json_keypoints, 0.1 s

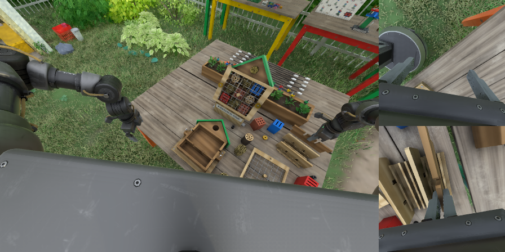R 491 -661 94, 0 0 -100, 74 -68 0, 8. L 391 325 160, 0 0 -100, 100 7 0, 110. Base. Camera 115 8 776, 48 6 -88, 12 -99 0
{"right": {"points": [491.0, -661.3, 213.7, 480.9, -651.5, 93.7, 501.5, -670.4, 93.7]}, "left": {"points": [390.6, 325.1, 279.9, 455.4, 328.9, 159.9, 325.7, 320.2, 159.9]}, "base": [0.0, 0.0, 0.000]}

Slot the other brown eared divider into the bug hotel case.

{"right": {"points": [490.0, -652.4, 236.4, 482.9, -645.4, 116.4, 497.6, -658.9, 116.4]}, "left": {"points": [390.4, 325.3, 279.9, 455.2, 329.0, 159.9, 325.5, 320.3, 159.9]}, "base": [-0.2, 0.0, 0.000]}
